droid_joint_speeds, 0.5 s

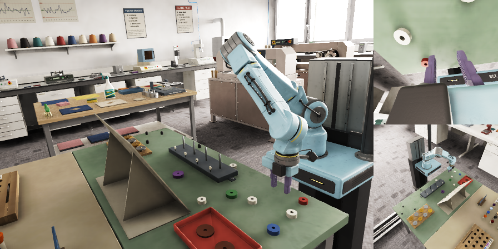R joints -160 -47 -117 129 -78 54 73, 407 170 47, 0 0 -100, 0 -100 0, 38. Torso joints 524. Base. Camera 995 616 481, -49 -82 -29, -85 53 -8

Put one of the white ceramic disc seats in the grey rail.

[-0.12, -0.49, 0.26, -0.31, -0.47, 0.57, 0.03, 0.47, 0.003, 0.000, 0.000, 0.000]
